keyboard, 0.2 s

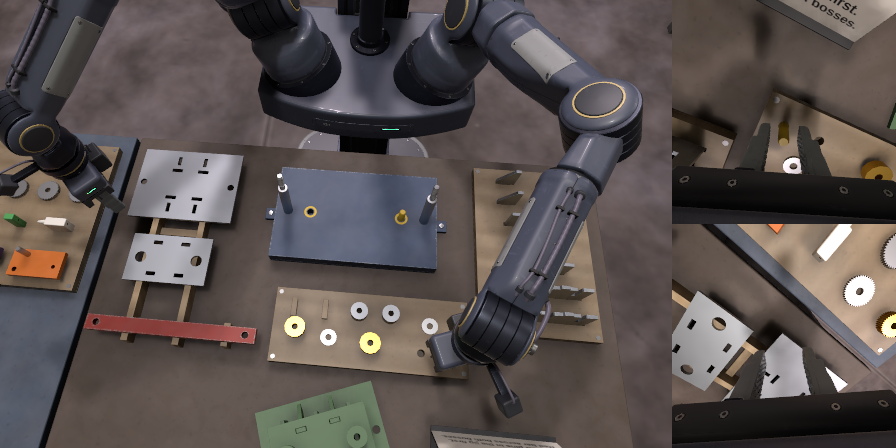R -411 710 371, 4 100 3, -64 0 77, 40. L 182 771 106, 0 100 0, -97 0 -25, 30. Base. Camera 801, -1 91 40, 100 2 0

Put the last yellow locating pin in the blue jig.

L> a1 x30
